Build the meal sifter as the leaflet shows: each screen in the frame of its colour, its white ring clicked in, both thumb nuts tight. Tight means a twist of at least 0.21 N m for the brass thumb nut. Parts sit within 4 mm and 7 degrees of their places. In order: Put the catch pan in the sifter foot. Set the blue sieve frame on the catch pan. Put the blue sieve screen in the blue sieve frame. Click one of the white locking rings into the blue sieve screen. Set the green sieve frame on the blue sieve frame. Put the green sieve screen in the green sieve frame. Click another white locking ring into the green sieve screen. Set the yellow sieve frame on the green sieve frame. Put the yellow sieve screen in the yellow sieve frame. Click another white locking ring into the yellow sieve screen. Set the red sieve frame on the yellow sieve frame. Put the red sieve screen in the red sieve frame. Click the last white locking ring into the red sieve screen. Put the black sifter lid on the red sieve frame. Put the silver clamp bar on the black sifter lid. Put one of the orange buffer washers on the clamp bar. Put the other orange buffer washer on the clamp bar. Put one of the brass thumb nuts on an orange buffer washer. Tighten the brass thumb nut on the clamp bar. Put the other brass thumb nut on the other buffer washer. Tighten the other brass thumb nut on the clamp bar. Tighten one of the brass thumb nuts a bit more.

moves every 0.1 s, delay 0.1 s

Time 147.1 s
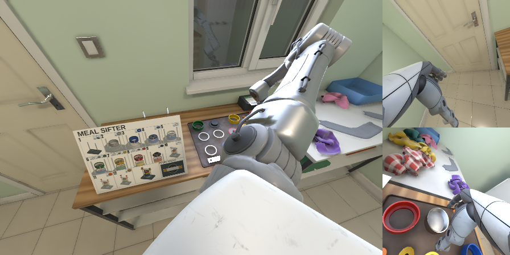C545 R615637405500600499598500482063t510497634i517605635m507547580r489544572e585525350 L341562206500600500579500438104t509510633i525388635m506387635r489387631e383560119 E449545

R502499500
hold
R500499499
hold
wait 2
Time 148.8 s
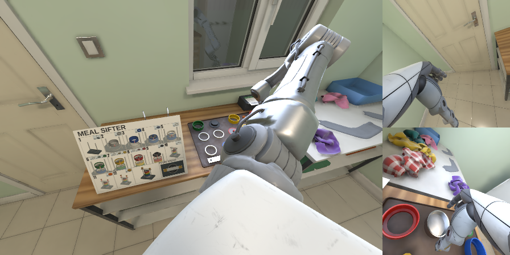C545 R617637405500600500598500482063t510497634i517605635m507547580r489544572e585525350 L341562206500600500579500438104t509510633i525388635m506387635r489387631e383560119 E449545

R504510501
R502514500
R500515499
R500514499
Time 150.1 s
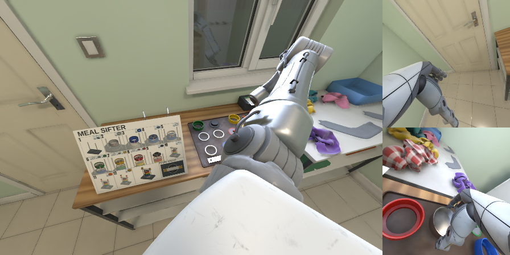C545 R618647406500600500598500482056t510501634i517599635m507547580r489544572e582532354 L341562206500600500579500438104t509510633i525388635m506387635r489387631e383560119 E449545

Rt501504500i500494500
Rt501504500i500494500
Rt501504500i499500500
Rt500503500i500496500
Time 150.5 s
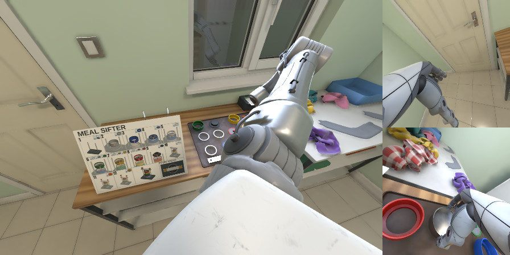C545 R618647406500600500598500482050t511505634i517594635m507547580r489544572e582532354 L341562206500600500579500438104t509510633i525388635m506387635r489387631e383560119 E449545

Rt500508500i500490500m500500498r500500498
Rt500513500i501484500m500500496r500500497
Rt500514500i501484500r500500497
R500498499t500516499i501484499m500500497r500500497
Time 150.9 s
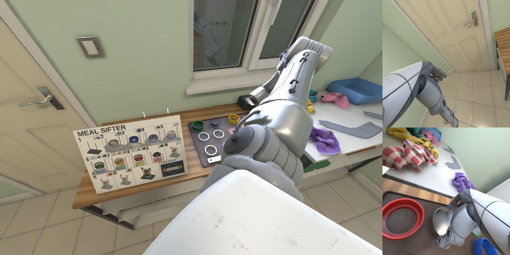C545 R618647406500600500598500482048t511505634i516592635m507547577r489544569e582532354 L341562206500600500579500438104t509510633i525388635m506387635r489387631e383560119 E449545

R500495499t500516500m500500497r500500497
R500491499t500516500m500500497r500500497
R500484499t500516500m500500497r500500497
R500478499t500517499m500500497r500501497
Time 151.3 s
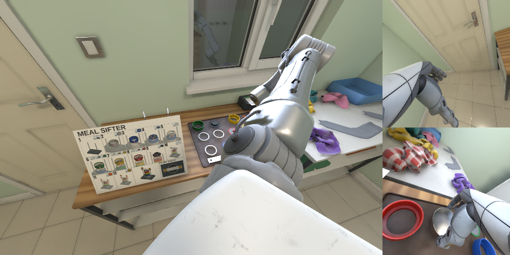C545 R618644406500600500598500482048t511505634i516592635m507547573r489544566e583530353 L341562206500600500579500438104t509510633i525388635m506387635r489387631e383560119 E449545

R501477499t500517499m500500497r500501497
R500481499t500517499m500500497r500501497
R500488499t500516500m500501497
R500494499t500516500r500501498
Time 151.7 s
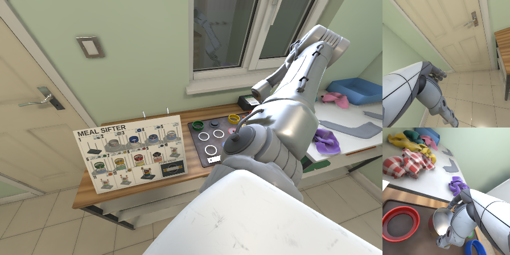C545 R618636406500600500598500482048t511506634i516592635m507547570r489545562e585525350 L341562206500600500579500438104t509510633i525388635m506387635r489387631e383560119 E449545

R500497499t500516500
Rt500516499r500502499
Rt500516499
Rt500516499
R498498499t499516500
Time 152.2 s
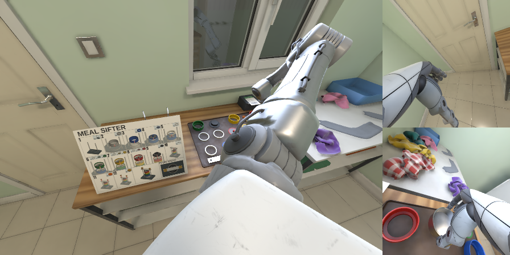C545 R618636406500600500598500482049t511506634i516592635m507548568r489547560e585524349 L341562206500600500579500438104t509510633i525388635m506387635r489387631e383560119 E449545

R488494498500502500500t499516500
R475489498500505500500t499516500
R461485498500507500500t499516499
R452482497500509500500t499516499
